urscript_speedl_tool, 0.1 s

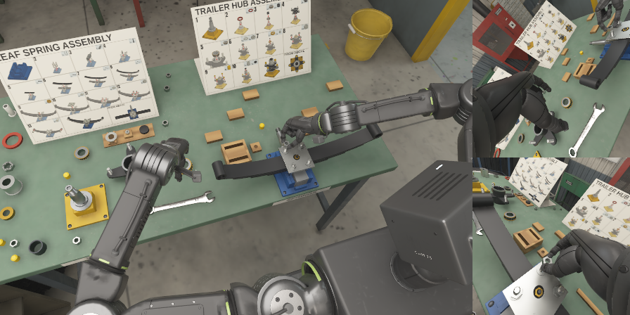R 178 851 523, -26 94 -23, -66 -1 75, 5, tips 14 27 105, 13 52 106, 5 37 57, -8 35 51, -18 34 45. L -111 755 396, 1 100 0, -14 0 -99, 45, tips 13 0 104, 13 -79 106, 6 -37 62, -8 -34 55, -18 -33 50. Base. Camera 988, 3 88 48, 100 -3 0

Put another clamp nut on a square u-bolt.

speedl(in_tool([0.000, 0.000, 0.000, 0.00, 0.00, 0.00]), a=5) # right
rq_move(255) # right
set_thumb([0.000, 0.000, 0.000]) # right
set_index([0.000, 0.000, 0.000]) # right
set_middle([0.000, 0.000, 0.000]) # right
set_ring([0.000, 0.000, 0.000]) # right
set_little([0.000, 0.000, 0.000]) # right
speedl(in_tool([0.000, 0.000, 0.000, 0.00, 0.00, 0.00]), a=5) # left
rq_move(113) # left
set_thumb([0.000, 0.000, 0.000]) # left
set_index([0.000, 0.000, 0.000]) # left
set_middle([0.000, 0.000, 0.000]) # left
set_ring([0.000, 0.000, 0.000]) # left
set_little([0.000, 0.000, 0.000]) # left
set_base([0.000, 0.000, 0.00])
